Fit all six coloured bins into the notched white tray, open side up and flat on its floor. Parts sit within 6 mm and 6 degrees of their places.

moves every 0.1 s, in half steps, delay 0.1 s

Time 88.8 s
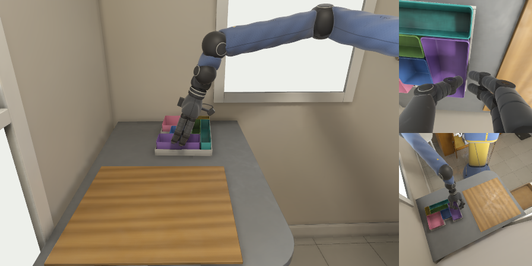C523 R480606488464593503500503400010t500483676i515516678m485516678e613506521

hold
R501496497
hold
R502492499t500496500i500505500m500505500
R505472497t500487500i500513500m500513500
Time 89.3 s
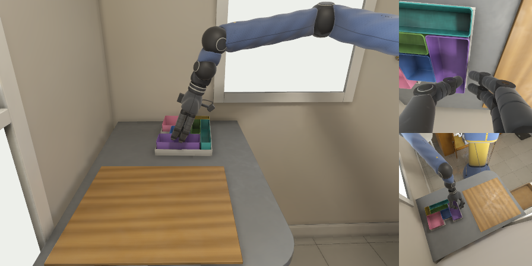C523 R480604488464593503500503400011t500482676i515516678m485516678e613504521

R508448494t500479500i500521500m500521500
R515432490t500475500i500526500m500526500e513470501
R524428486t500473500i500527500m500527500e518464502
R532428483t500477500i500524500m500524500e522466504
R538436482e527472508
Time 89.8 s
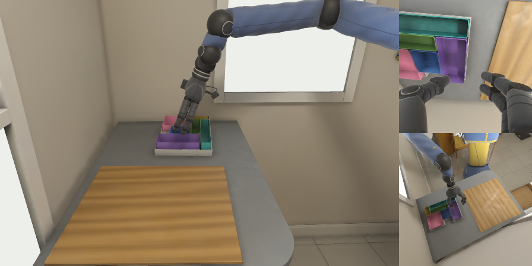C523 R485589486463593503500503400074t500450677i515547678m485547678e616498522

R541442482e527476508
R542446479e527480508
R540454480e524484508
R532464483e522488507
R519480489e512494504
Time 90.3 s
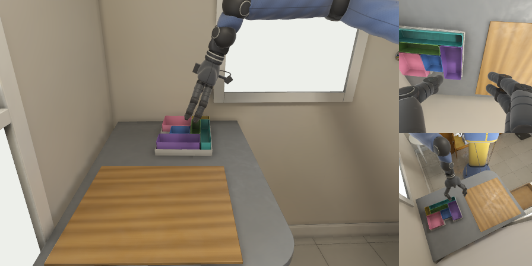C523 R495576482463593503500503400096t500440677i515558678m485558678e624490524

R507492493
hold
hold
hold
hold
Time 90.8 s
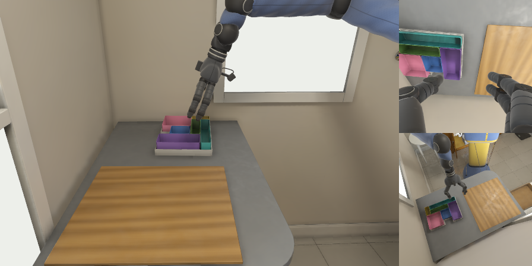C523 R497575481464593503500503400096t500440677i515558678m485559678e626489524

hold
hold
hold
hold
hold
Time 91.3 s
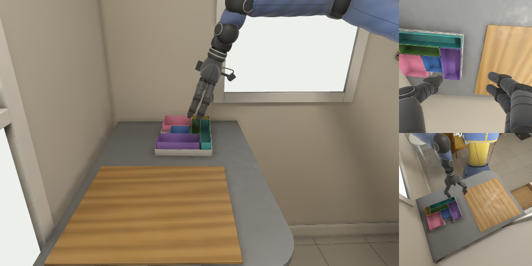C523 R497575481464593503500503400096t500440677i515558678m485559678e626489524

hold
hold
hold
hold
hold
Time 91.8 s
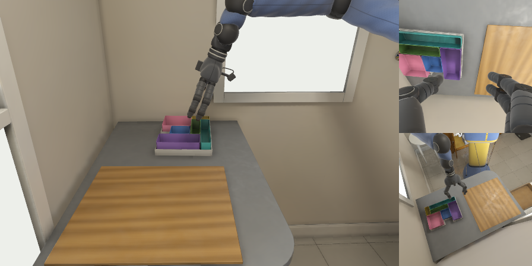C523 R497575481464593503500503400096t500440677i515558678m485559678e626489524

done
